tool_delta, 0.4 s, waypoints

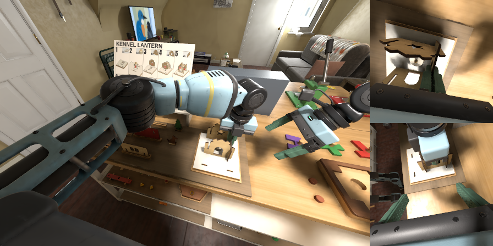R 291 309 260, -55 82 14, 25 0 97, 110. L 180 382 315, 0 100 0, 97 0 -25, 3. Base. Head 15 42. Camera 1266, 0 67 74, 100 0 0

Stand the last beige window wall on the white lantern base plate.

R500500500 L500500500500500500512 B500500500
